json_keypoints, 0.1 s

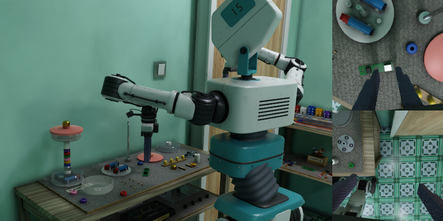R 420 -320 317, 0 0 -100, 0 -100 0, 128. L 432 195 66, 0 0 -100, 76 -64 0, 34. Base. Camera -855 1059 621, 78 -58 -21, -59 -81 3
{"right": {"points": [420.0, -320.4, 436.7, 420.2, -246.2, 316.8, 420.1, -394.2, 316.6]}, "left": {"points": [432.0, 194.3, 185.5, 452.6, 177.4, 65.4, 411.4, 212.0, 65.6]}, "base": [0.0, 0.0, 0.000]}

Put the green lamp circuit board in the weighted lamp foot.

{"right": {"points": [420.0, -320.5, 436.6, 420.2, -246.2, 316.7, 420.2, -394.2, 316.4]}, "left": {"points": [431.7, 195.8, 181.5, 453.3, 178.4, 61.7, 411.8, 212.7, 61.3]}, "base": [-0.1, 0.0, 0.000]}
